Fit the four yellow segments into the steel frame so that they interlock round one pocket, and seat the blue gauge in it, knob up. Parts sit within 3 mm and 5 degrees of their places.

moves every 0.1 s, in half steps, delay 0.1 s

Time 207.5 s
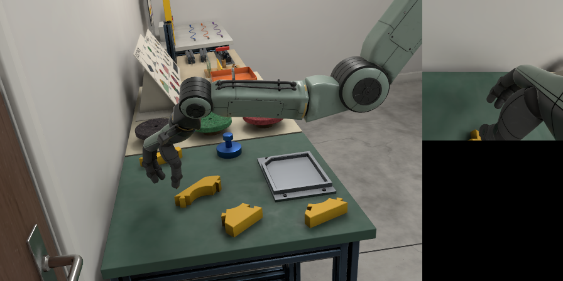C525 R457626463500600500425500566043t519525648i531588650m508587650r487548580e569571447

R543498514
R568498522
R572500523
R555502518500502498500
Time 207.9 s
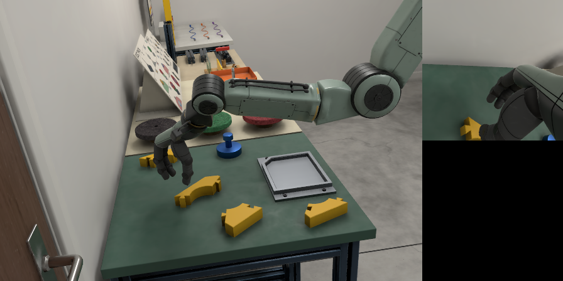C525 R465625466499600500426499567043t519525648i531588650m508587650r487548580e577576448

R530502511500502498500
hold
R500502500
hold
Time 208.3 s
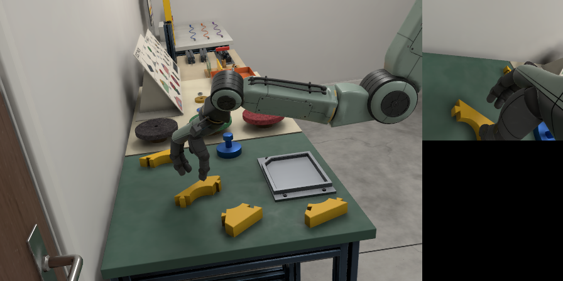C525 R473626468500600500426500568043t519525648i531588650m508587650r487548580e584580449

hold
R497510494t500503500i500497500m500496500
R492522489t500505500i500495500m500494500
R490526489
